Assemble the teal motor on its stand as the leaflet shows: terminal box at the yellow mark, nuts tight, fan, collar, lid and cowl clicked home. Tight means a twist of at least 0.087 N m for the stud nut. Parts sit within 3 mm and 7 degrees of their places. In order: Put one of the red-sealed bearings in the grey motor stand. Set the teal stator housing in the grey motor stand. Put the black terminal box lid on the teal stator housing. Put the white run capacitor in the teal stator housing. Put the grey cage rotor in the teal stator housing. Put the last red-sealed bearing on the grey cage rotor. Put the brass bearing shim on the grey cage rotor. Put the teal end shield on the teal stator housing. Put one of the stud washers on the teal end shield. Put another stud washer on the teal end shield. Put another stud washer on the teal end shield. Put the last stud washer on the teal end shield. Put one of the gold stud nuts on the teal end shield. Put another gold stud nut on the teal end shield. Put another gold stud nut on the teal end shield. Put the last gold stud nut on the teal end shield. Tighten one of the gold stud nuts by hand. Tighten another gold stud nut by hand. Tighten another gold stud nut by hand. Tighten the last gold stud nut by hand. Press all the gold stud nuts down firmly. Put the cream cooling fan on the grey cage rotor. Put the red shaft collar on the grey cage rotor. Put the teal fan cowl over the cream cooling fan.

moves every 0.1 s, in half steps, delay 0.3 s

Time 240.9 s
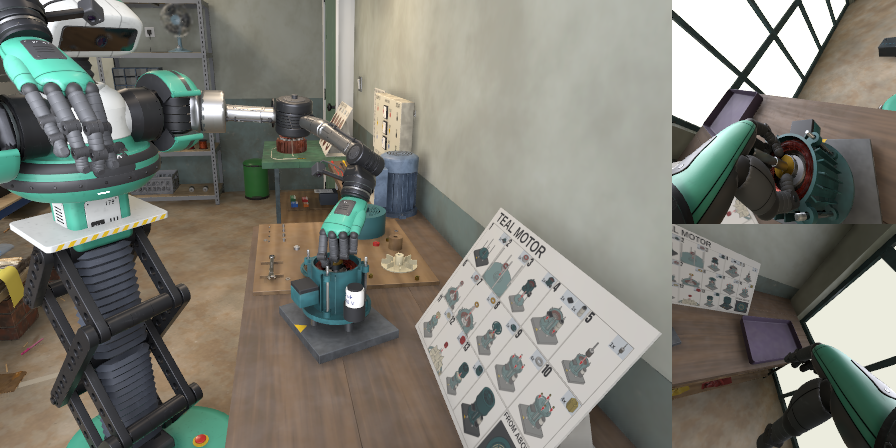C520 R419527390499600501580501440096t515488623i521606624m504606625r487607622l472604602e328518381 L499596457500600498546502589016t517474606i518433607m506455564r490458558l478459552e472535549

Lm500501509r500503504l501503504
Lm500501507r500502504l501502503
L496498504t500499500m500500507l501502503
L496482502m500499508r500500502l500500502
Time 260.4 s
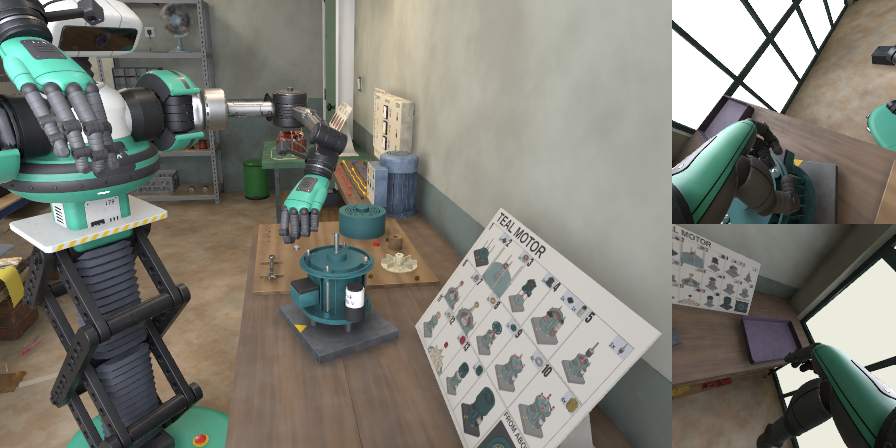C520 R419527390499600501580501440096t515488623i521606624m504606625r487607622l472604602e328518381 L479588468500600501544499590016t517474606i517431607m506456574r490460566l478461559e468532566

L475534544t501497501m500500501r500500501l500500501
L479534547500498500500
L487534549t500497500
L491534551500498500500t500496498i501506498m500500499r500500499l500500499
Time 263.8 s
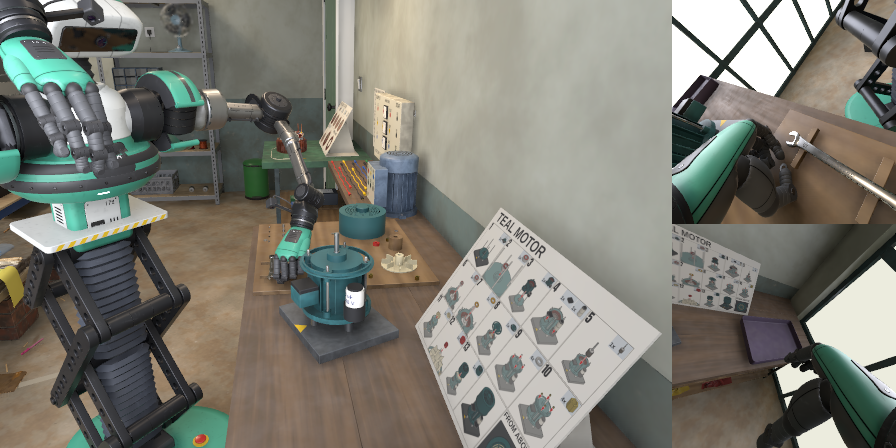C520 R419527390499600501580501440096t515488623i521606624m504606625r487607622l472604602e328518381 L470631505500600500538500593004t517467606i518439607m506457574r490460566l479461560e453538591

Lt500497500i500505500
Lt500497500i500504500
Lt500500499i500501499
Lt501498498i501503498m500500497r500500498l500500498
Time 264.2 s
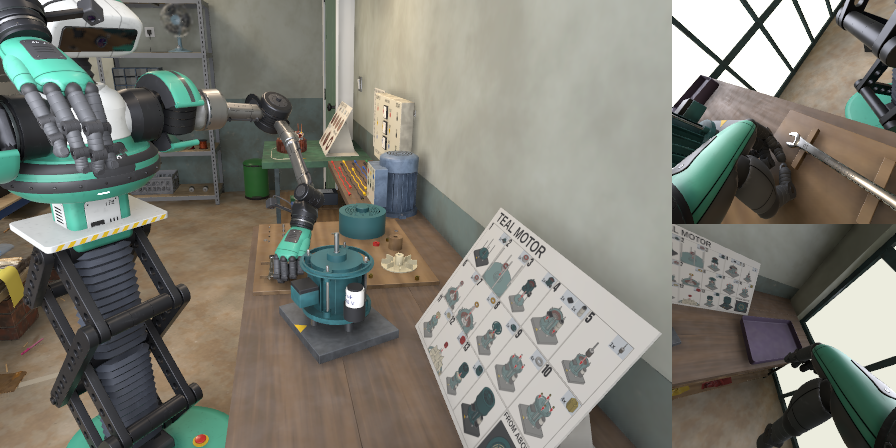C520 R419527390499600501580501440096t515488623i521606624m504606625r487607622l472604602e328518381 L470631505500600500538500593000t517465606i518443608m506457574r490460566l479461560e453538591

Lt501497498r500500497l500500497
L500498502t501496498i501504499m500500497
L500492502m500500497r500500497l501500497
L500480500m500500497r500500497
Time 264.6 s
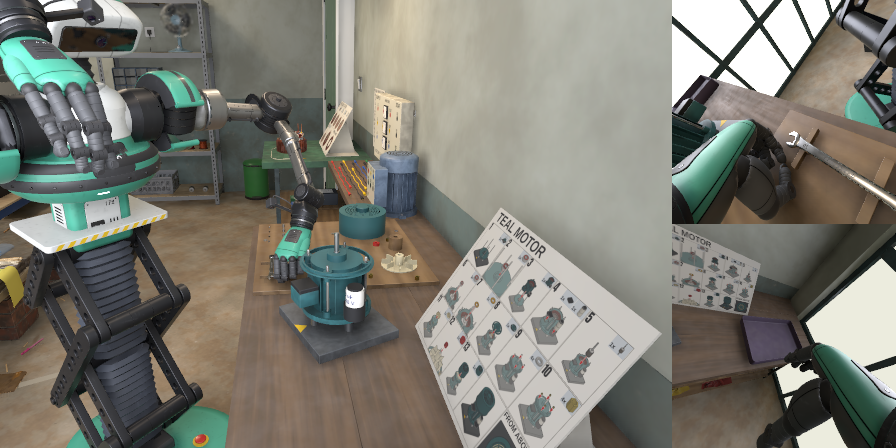C520 R419527390499600501580501440096t515488623i521606624m504606625r487607622l472604602e328518381 L470631505500600500538500593000t517466606i519444607m506457573r491460565l479461559e453538591

L500470500i500504498m500500497l501499498
L500464498m500500497r499500497l500499498
L500462500
L500470500m500500497r500499498l500499498
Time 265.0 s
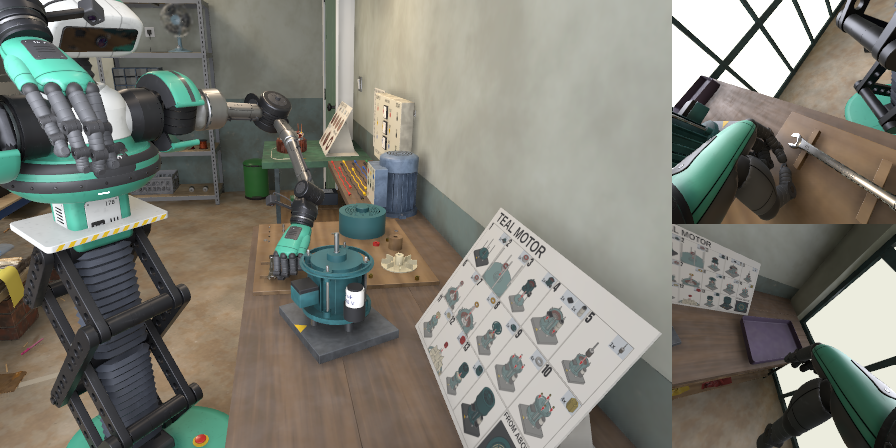C520 R419527390499600501580501440096t515488623i521606624m504606625r487607622l472604602e328518381 L470628505500600500538500593000t518466606i519444608m506457569r491460561l479461555e452537591

L500484500
hold
Lm500499499r499499499l500499499
hold
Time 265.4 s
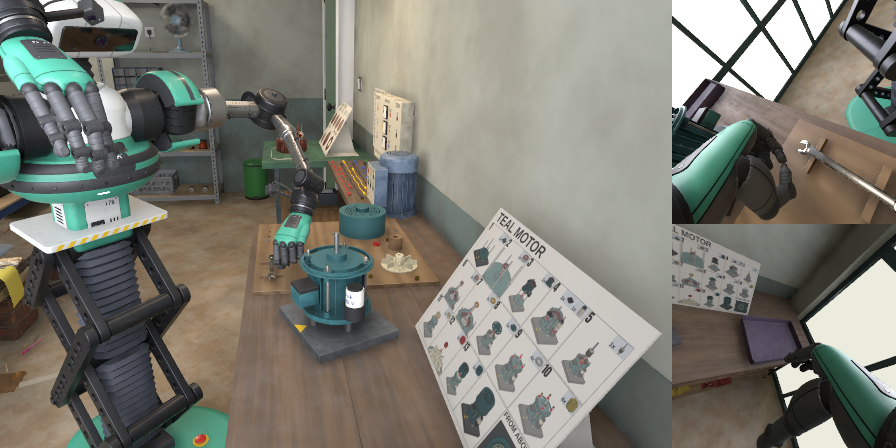C520 R419527390499600501580501440096t515488623i521606624m504606625r487607622l472604602e328518381 L470621505500600500538500593000t518466606i519444608m506457566r490460559l479460553e450536594

L504492494500496500500
L515478487500490500500
L528462476500482500500
L541444463500472500500
L549432455500466500500
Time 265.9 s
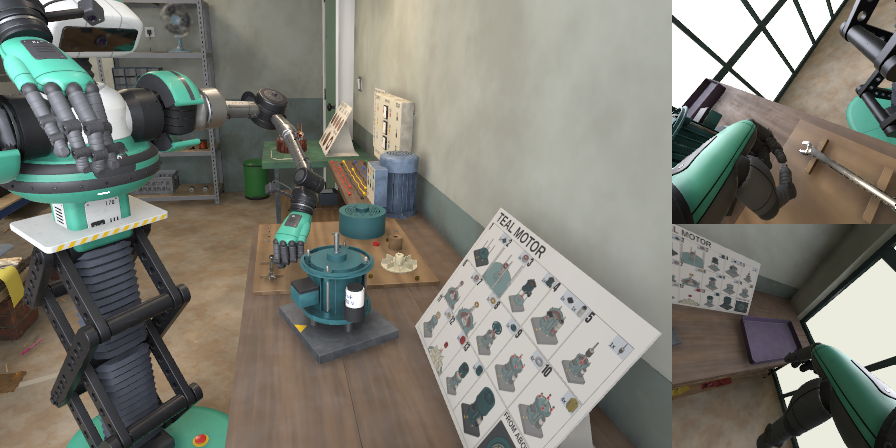C520 R419527390499600500580501440096t515488623i521606624m504606625r487607622l472604602e328518381 L470620505500600500537500593001t518466606i519444608m506456565r490459558l479458552e450535594

L551428453500464500500
L553426451498464500500
L553426451498464500500e524486478
L553426451500464500500
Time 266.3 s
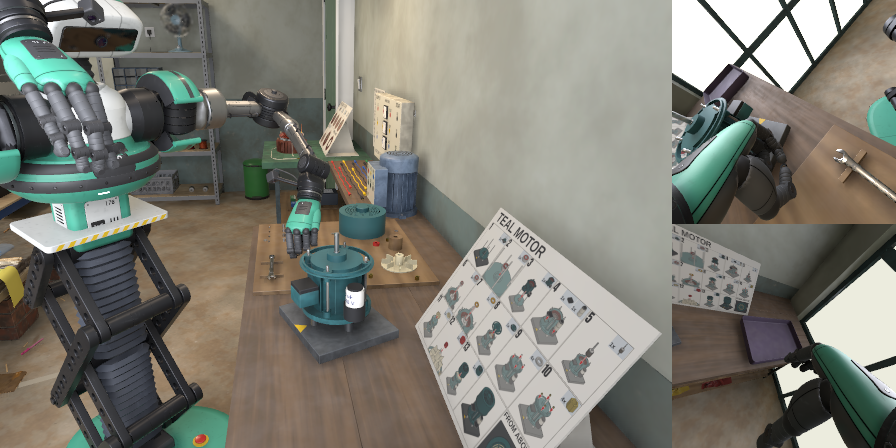C520 R419527390499600500580501440096t515488623i521606624m504606625r487607622l472604602e328518381 L478609497500600500518500598001t518466606i519444608m506456564r490459558l478458552e451535592

L553424451500464498500
L551430451500464500500
L553434451500464500500
L551460453500466498500
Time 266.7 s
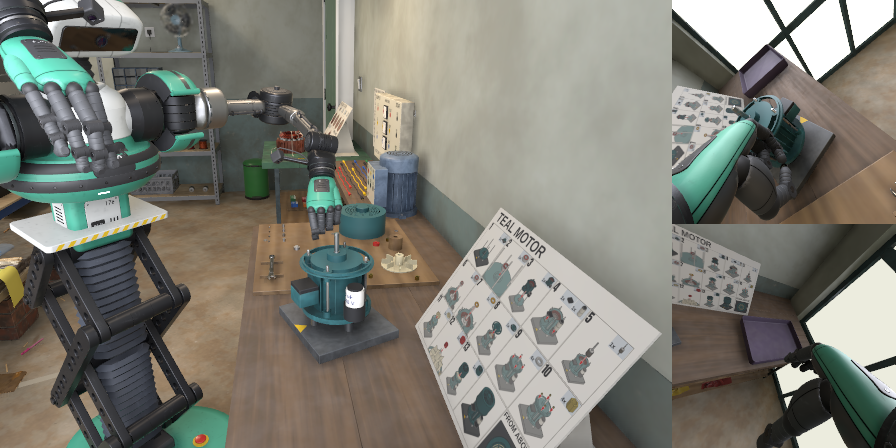C520 R419527390499600500580501440096t515488623i521606624m504606625r487607622l472604602e328518381 L490592487500600499491501600001t518466606i519444608m506456564r490459558l478458552e456532587

L545502459500470498500
L532534470500478498500
L515548487500488498500
L502538498
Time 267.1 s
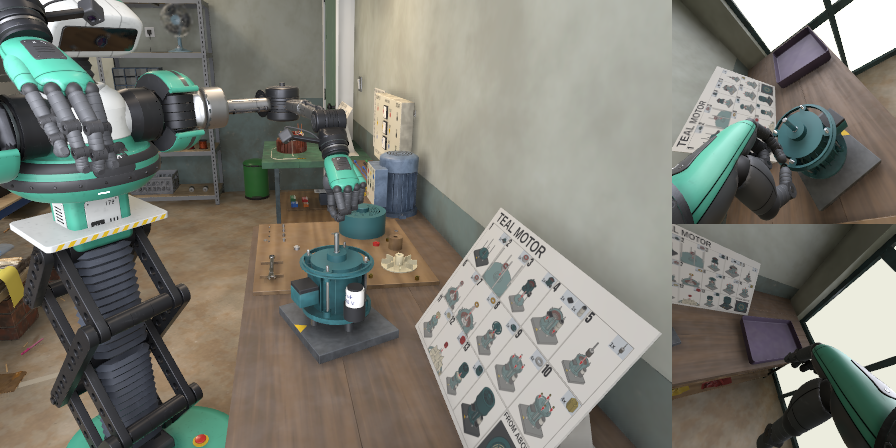C520 R419527390499600500580501440096t515488623i521606624m504606625r487607622l472604602e328518381 L501579476500600499464501593001t518466606i519444608m506456564r490459558l478458552e463530578

L498518502
L498504500498500500500
hold
hold
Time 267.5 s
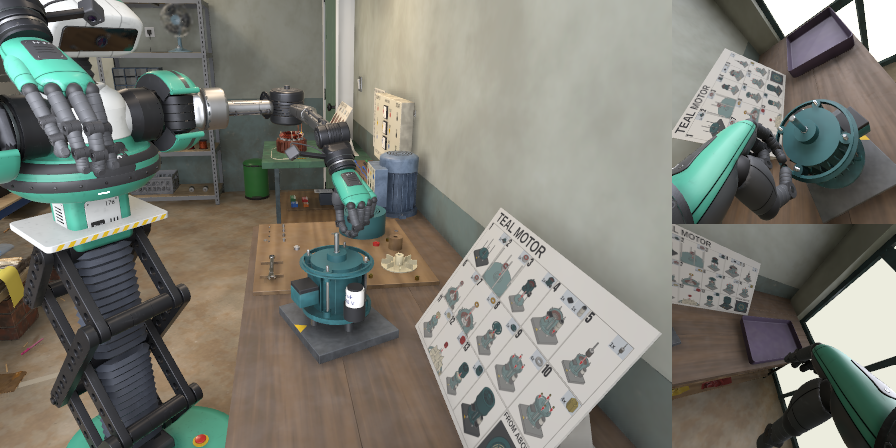C520 R420527390499600501580501440096t515488623i521606624m504606625r487607622l472604602e328518381 L506587472500600500454500589001t518466606i519444608m506456564r490459558l478458552e465531573

hold
L494504500502500498500
L490508497
L492514497
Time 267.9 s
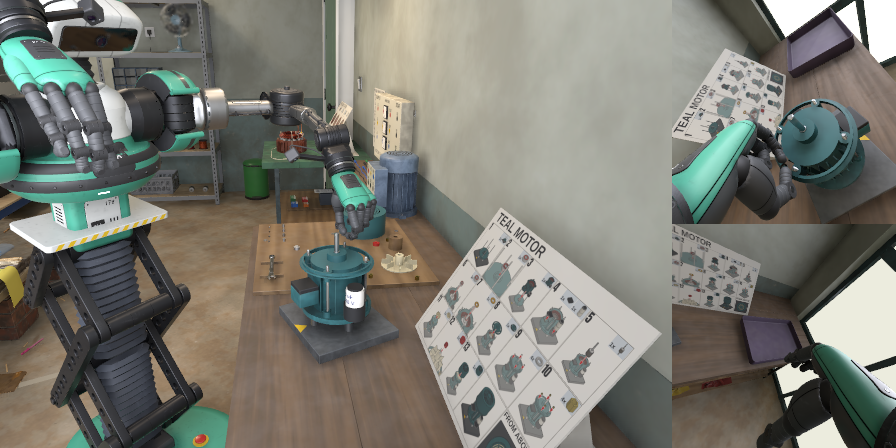C520 R419527390499600501580501440096t515488623i521606624m504606625r487607622l472604602e328518381 L506588472500600499454501589001t518466606i519444608m506456564r490459558l478458552e465532573

L496522498t499496499i501505497r500499499e502496496
L498524500e502498494
L500520500
L500512502
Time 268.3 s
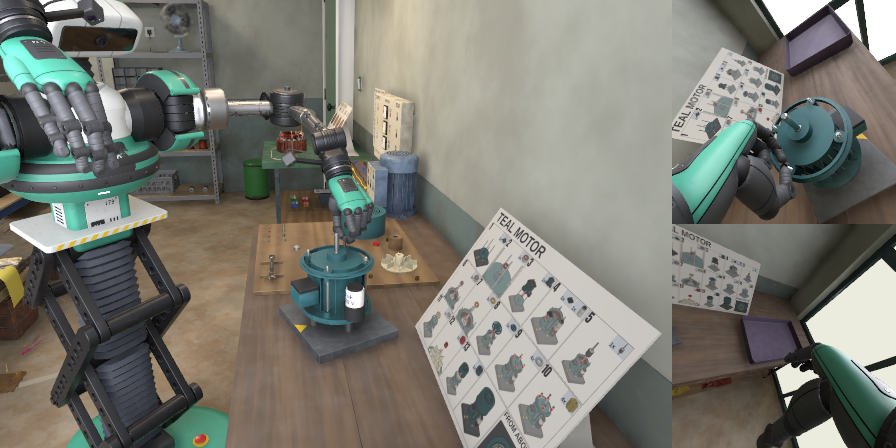C520 R419527390499600501580501440096t515488623i521606624m504606625r487607622l472604602e328518381 L504590472501600500454501589001t518466606i519444608m506456564r490458558l478458552e465532573

L500506502
hold
hold
Lt501497498i501503498
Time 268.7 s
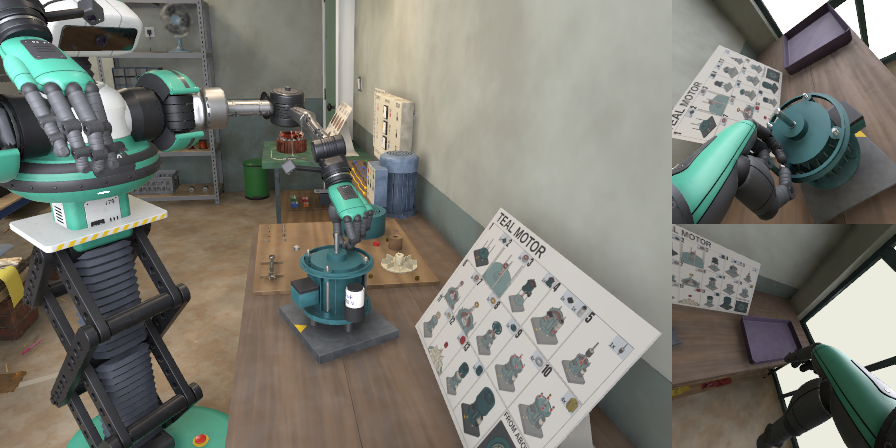C520 R419527390499600500580501440096t515488623i521606624m504606625r487607622l472604602e328517381 L504594471502600500454501589001t517466607i519444608m506456564r490458557l478458552e465532572

Lt500499500i500501500
Lt500501500i500499500
Lt500502500
L500504502502500500500t500503500i500497500
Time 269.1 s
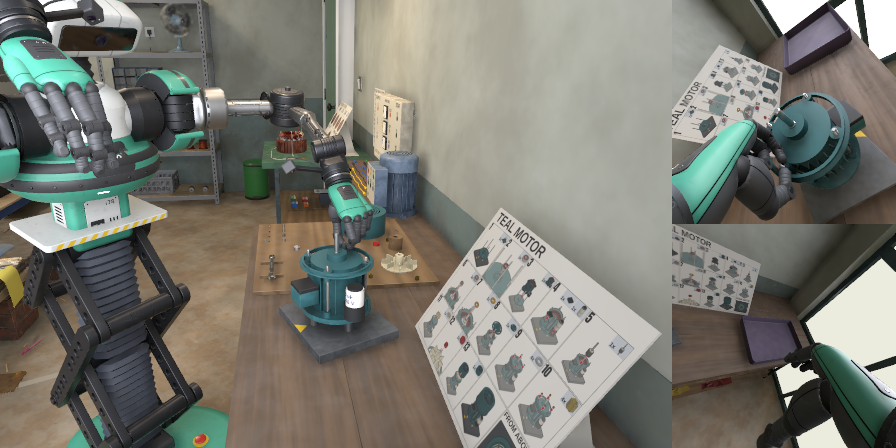C520 R419527390499600500580501440096t515488623i521606624m504606625r487607622l472604602e328517381 L504594471502600500454501589001t517466607i519444607m506456564r490458557l478458552e465532572

Lt500504501
Lt500507501i499491501m500500502r500501501l500501501
Lt500507501i498490501m500501505r500500502l500502503
Lt500506501i498490501m500500506r500502506l500501503
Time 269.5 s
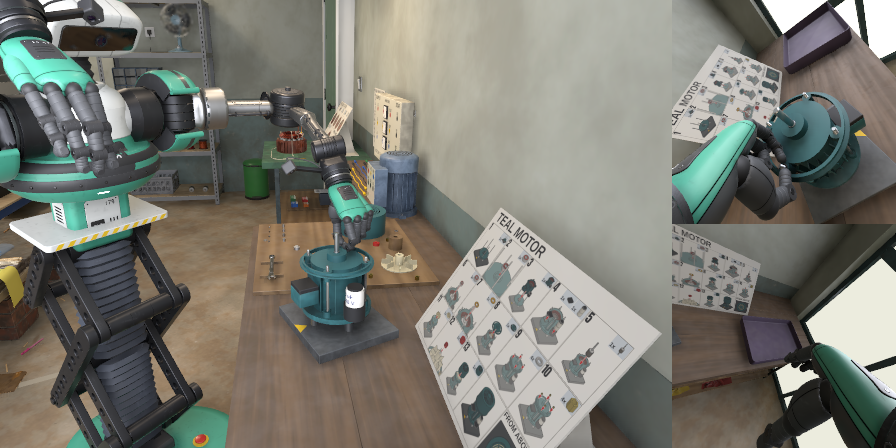C520 R419527390499600501580501440096t515488623i521606624m504606625r487607622l472604602e328517381 L505594472502600500454501589003t517468606i519443607m506456564r490458557l478458552e465532572

Li498493500m500500506l501502503
L500500500t501499500i499497501m500500506r500501506l501501505
L500484500i500501500m500500503
L500464502t501496498i501505499m500500499r500499500l500499501
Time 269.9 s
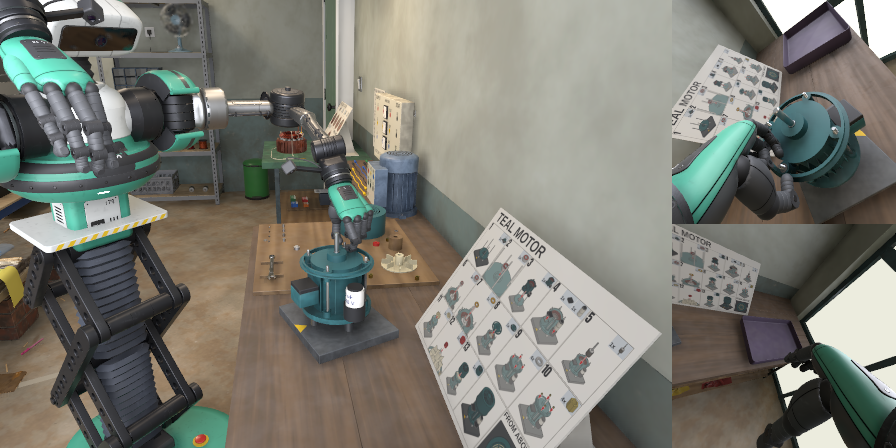C520 R419527390499600500580501440096t515488623i521606624m504606625r487607622l472604602e328517381 L504594472502600500454501589014t517474607i517434607m506456570r490459561l478460555e465532572

L493444512500504500500m500500497r500500497l501500497
L486440525500510500500t500497499i501504499m500500497r500500497l501500497
L471470548500522500500t500501501i500499501m500500502r500501502l500500502
L457506571500532502500t500499500i500501500m500500502r500500502l500500502
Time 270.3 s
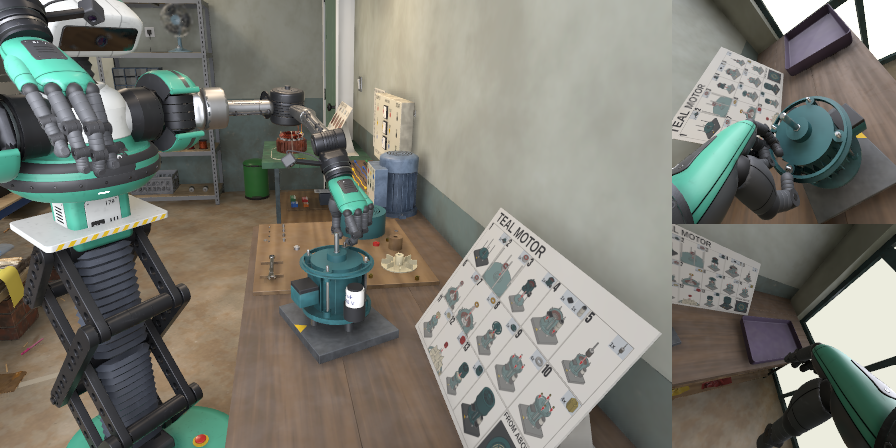C520 R420527390499600501580501440096t515488623i521606624m504606625r487607622l472604602e328517381 L504589472501600500455500589012t518472606i518435607m506456572r490459565l479461558e465531572

L450526583500536502500t500501501i499498501m500500503r500500502
L450534585500538502500r500500501l500500502
L450538583500538502500
L450538583500536502500r500500501l500500501
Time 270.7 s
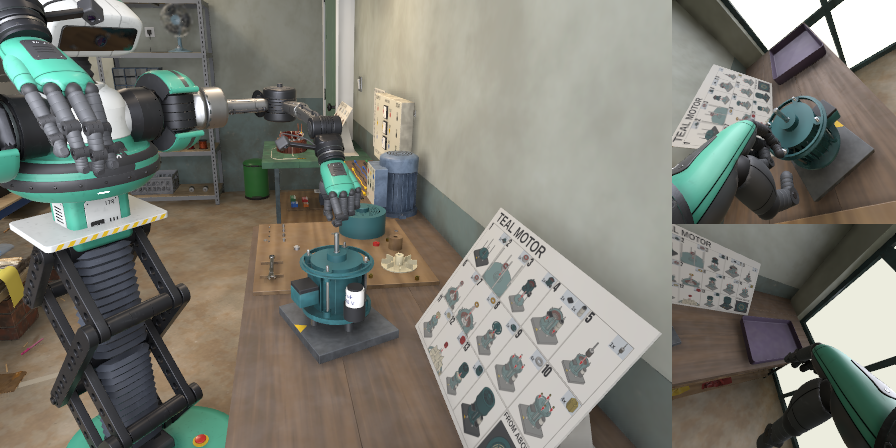C520 R419527390499600501580501440096t515488623i521606624m504606625r487607622l472604602e328517381 L497585484502600500472501596010t518471606i518436607m506456573r490460565l479461558e459531583

L450538583500536502500
L450538585502538502500e447502543
Re502504498 L450538585502538502500e445506538
L450538583500538502500
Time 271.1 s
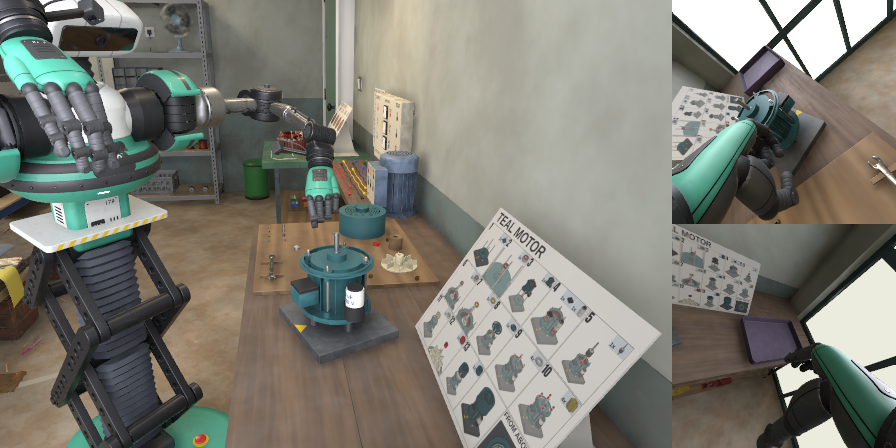C520 R419527390499600501580501440096t515488623i521606624m504606625r487607622l472604602e328517381 L486592502502600499499501600011t518471606i518435607m506456574r490460566l478461560e447532596

L450536583500538502500
L448538585502536502500
L450538583502536502500
L450538583502538502500e457498519
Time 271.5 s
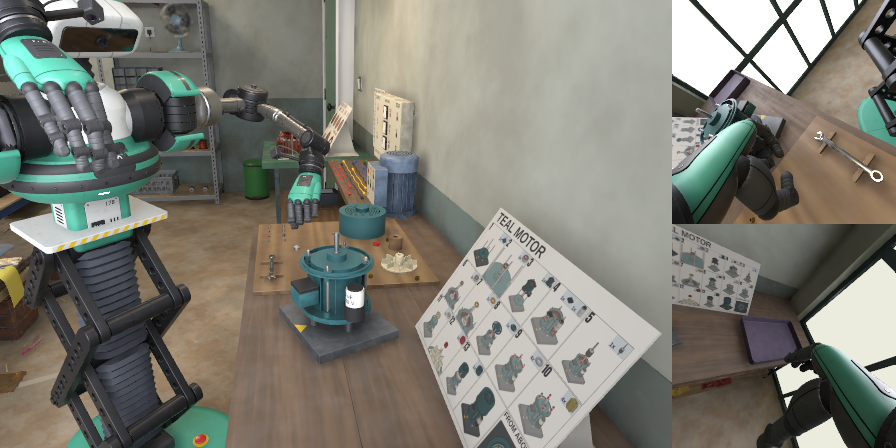C520 R419527390499600500580501440096t515488623i521606624m504606625r487607622l472604602e328518381 L476601520501600499527501596011t518471606i518435607m506456574r490460566l478461560e435532605

L450538585502538502500e459500515
L450538585502536500500e459494513
L450540585502536500500e461494511
L450538585502538502500
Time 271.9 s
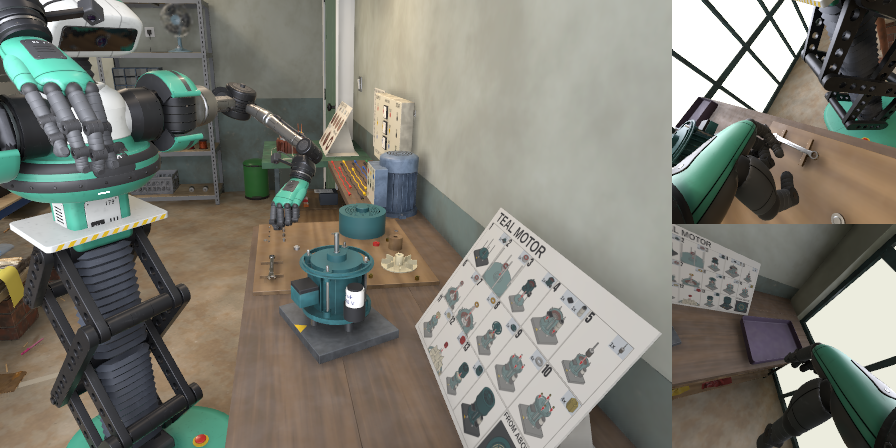C520 R419527390499600501580501440096t515488623i521606624m504606625r487607622l472604602e328518381 L464609538501600499553500585011t518471606i518435607m506456574r490460566l478461560e425532610

L452536583502538502500
L453534577502534502500
L464528564502526500500
L475520546502520500500
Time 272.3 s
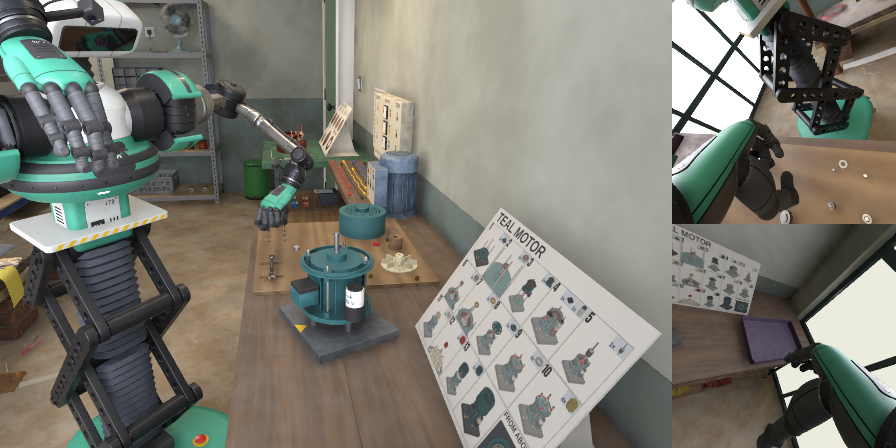C520 R419527390499600501580501440096t515488623i521606624m504606625r487607622l472604602e328518381 L454617557500600499574500567011t518471606i518435607m506456574r490460566l478461560e416530613

L486510523
hold
L500500500
L500500500
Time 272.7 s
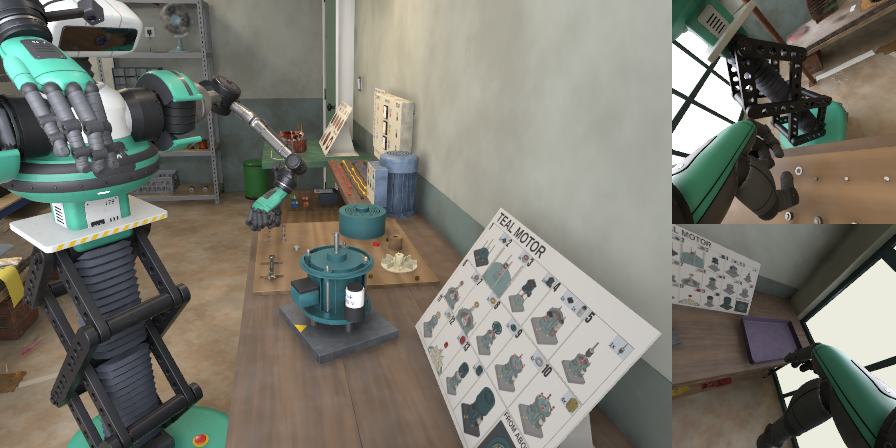C520 R419527390499600500580501440096t515488623i521606624m504606625r487607622l472604602e328518381 L447622569500600500585500553011t518471606i518435607m506456574r490460566l478461560e411528613

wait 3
L500500500
hold
hold
L498514500500502500500
L498528500e510514499
L500534500e512514499
L500534500e518506497
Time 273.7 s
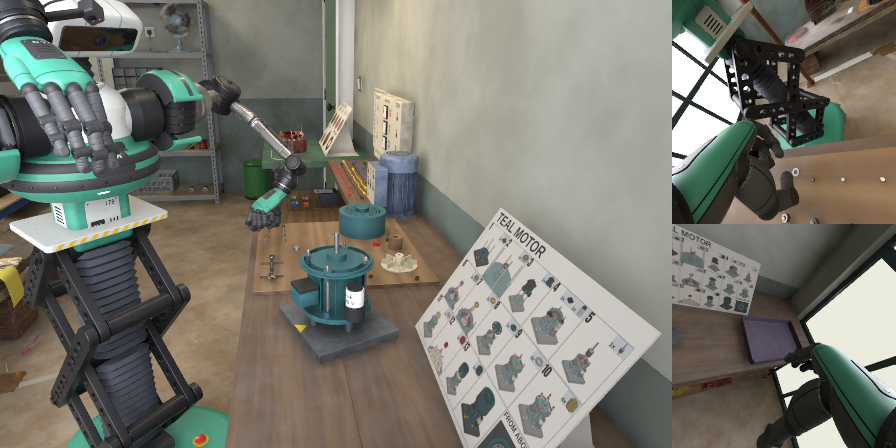C520 R419527390499600500580501440096t515488623i521606624m504606625r487607622l472604602e328518381 L446622569500600500585500553011t518471606i518435607m506456574r490460566l478461560e411528613

L500526500
L500518500
L498508500
Li500500501
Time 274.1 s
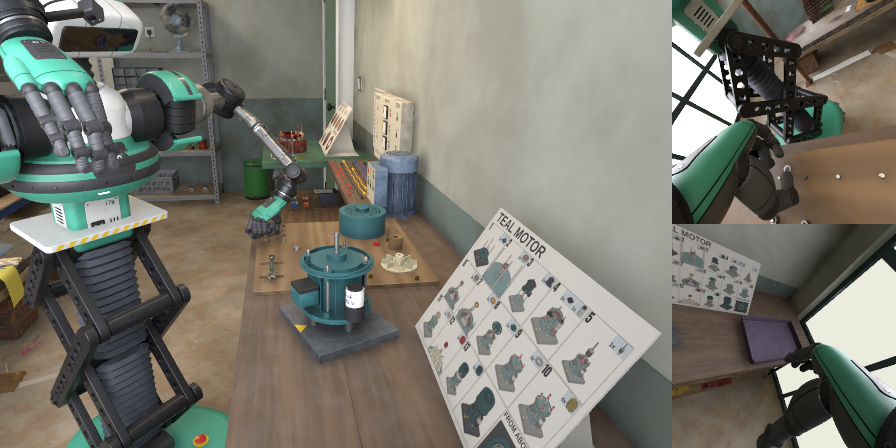C520 R419527390499600500580501440096t515488623i521606624m504606625r487607622l472604602e328518381 L446629569500600500585500552011t518471606i518435607m506456574r490460566l478461560e415530613

Li500499502
Lt499500501
Lt500498501i500501502
L500506502t499496501i500504501
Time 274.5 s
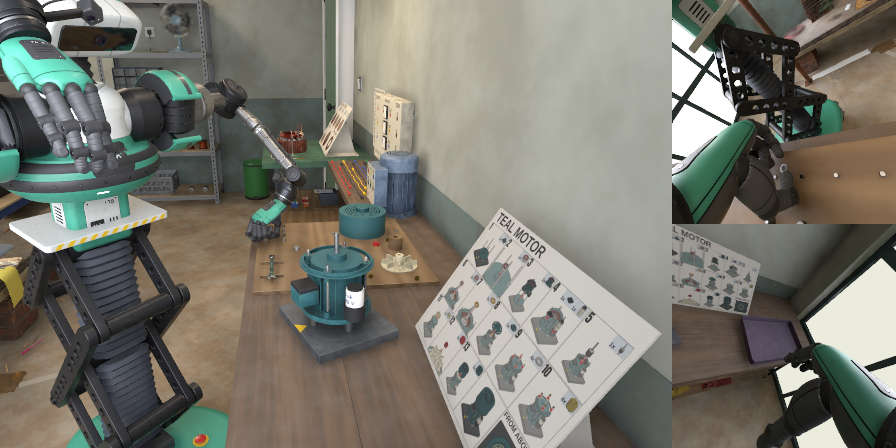C520 R419527390499600501580501440096t515488623i521606624m504606625r487607622l472604602e328518381 L446631569500600500585500552010t518471606i518436606m506456574r490460566l478461560e416530612

L500504502t500495501
Li500504501
L500504502i500504501
Lt500498500i500504501
Lt500498500i501504501
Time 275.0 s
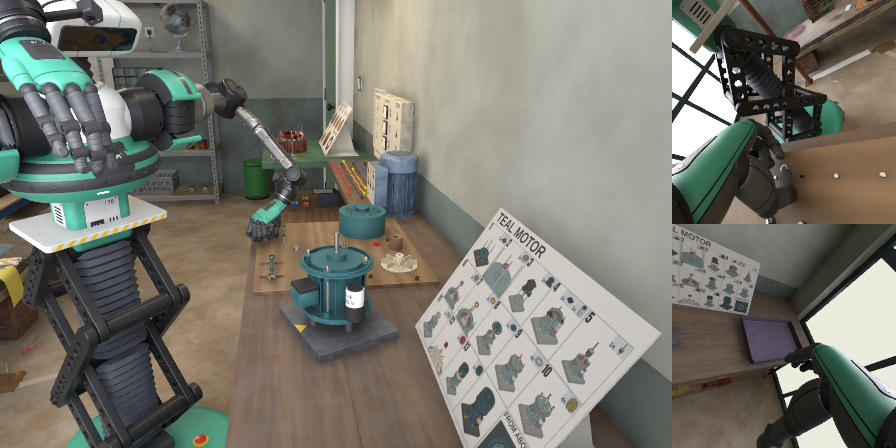C520 R419527390499600501580501440096t515488623i521606624m504606625r487607622l472604602e328518381 L446631569500600500585500552006t517468606i518438607m506456574r490460566l478461560e416530612

Lt500498500i501504500
Lt500497500i501504500
Lt500502500i499500500
Lt500499499i500502499m500500499r500500499l501500499
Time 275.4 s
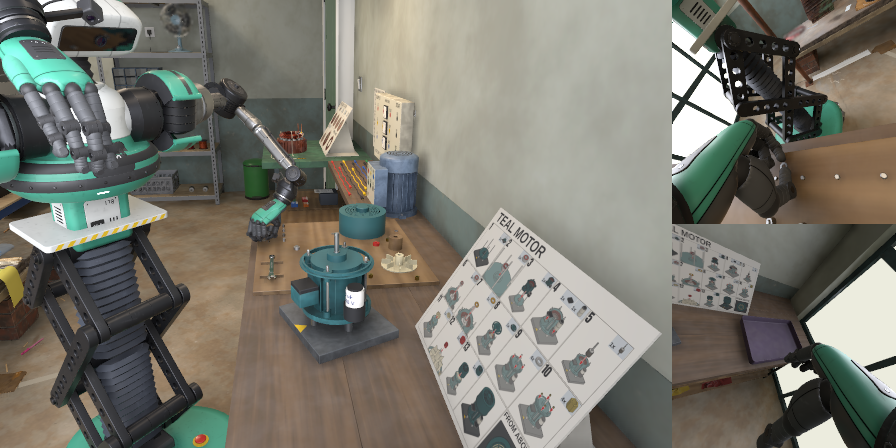C520 R419527390499600501580501440096t515488623i521606624m504606625r487607622l472604602e328518381 L446631569500600500585500552001t518465606i519442607m506456574r490460566l478461560e416530612

Lt500498498i500503498m500500497r500500497l501500497
hold
Lm500500497r500500497
Lm500500497r500500497l500500497
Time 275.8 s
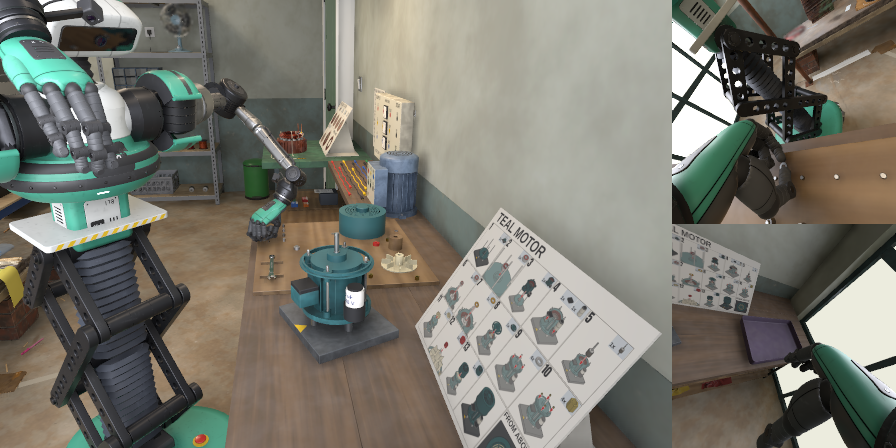C520 R419527390499600501580501440096t515488623i521606624m504606625r487607622l472604602e328518381 L446631569500600500585500552001t517465606i519443607m506456573r490460565l479461559e416530612

Lm500500497
L502502502m500500497r500500497
L502496502m500500497l500499498
L502488502
L500476500i501503499m500500497r500499498
